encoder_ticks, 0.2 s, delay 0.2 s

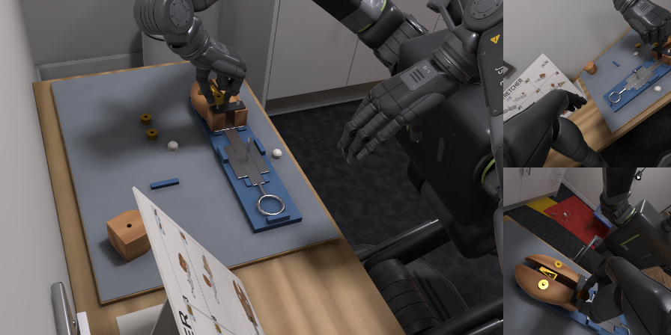R joints 139 20 -126 72 150 -114 -142, 478 -171 102, -1 -1 -100, -100 -8 1, 7, tips 16 31 124, 15 61 125, 7 45 63, -10 42 56, -22 42 51. L joints 138 35 -59 130 109 -114 99, 310 106 208, 0 0 -100, -100 0 0, 96, tips 15 12 123, 21 -106 124, 4 -106 125, -13 -107 122, -28 -104 102. Torso joints 142. Camera 715 605 718, -27 -66 -70, -95 30 9
3632,2279,618,2869,3754,749,430,7,16,31,124,15,61,125,7,45,63,-10,42,56,-22,42,51,3618,2442,1378,3524,3285,753,3171,96,15,12,123,21,-106,124,4,-106,125,-13,-107,122,-28,-104,102,142

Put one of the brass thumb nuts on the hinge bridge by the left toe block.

3626,2282,619,2874,3749,757,430,0,16,42,121,17,51,122,6,45,63,-10,42,56,-21,41,52,3618,2442,1378,3524,3285,753,3171,96,15,12,123,21,-106,124,4,-106,125,-13,-107,122,-28,-104,102,142
